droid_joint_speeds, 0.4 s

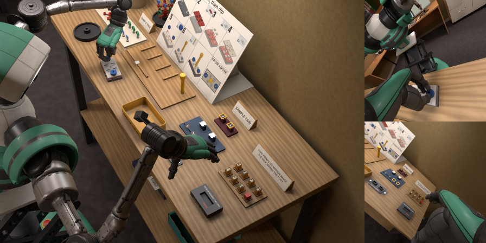R joints -48 77 107 112 95 -99 10, 363 -473 262, 0 0 -100, 100 0 0, 96, tips 15 -12 123, 21 106 124, 4 106 125, -13 107 122, -28 104 102. L joints 111 35 -106 58 126 -114 -137, 533 251 48, 0 0 -100, 96 29 0, 6, tips 15 -37 123, 23 -57 124, 6 -57 123, -11 -43 56, -22 -42 51. Torso joints 179. Base. Camera -129 -1064 1292, 41 52 -75, 79 -61 1

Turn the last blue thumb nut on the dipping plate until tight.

[0.00, 0.00, 0.00, 0.00, 0.00, 0.00, 0.00, 0.00, 0.000, 0.000, 0.000, 0.000, 0.000, 0.000, 0.000, 0.000, 0.000, 0.000, 0.000, 0.000, 0.000, 0.000, 0.000, 0.10, -0.07, -0.19, 0.04, 0.00, -0.03, -0.33, 1.00, -0.001, 0.007, 0.001, -0.001, -0.002, 0.000, 0.000, -0.003, 0.000, 0.000, 0.000, 0.000, 0.000, 0.000, 0.000, 0.000, 0.000, 0.000, 0.000]
